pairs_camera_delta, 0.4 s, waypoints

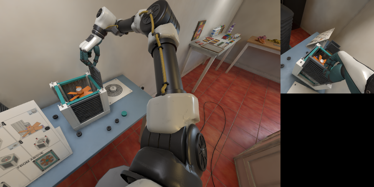R -245 -150 558, -12 75 65, -70 40 -60, 2, tips 17 41 122, 22 58 123, 4 57 121, -10 40 66, -22 39 60. Base. Head -64 42. Camera 610, 9 -71 -70

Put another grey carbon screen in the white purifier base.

position x=-6 y=+50 z=+49 rotation rx=+0.0 ry=+0.0 rz=+0.1 grip=-1 thumb thumb_x=+1 thumb_y=+15 thumb_z=-7 index index_x=-1 index_y=-8 index_z=-3 middle middle_x=+0 middle_y=-6 middle_z=-3 ring ring_x=+0 ring_y=+0 ring_z=+0 little little_x=+0 little_y=+0 little_z=-1 | head pan=+0.1 tilt=+0.0
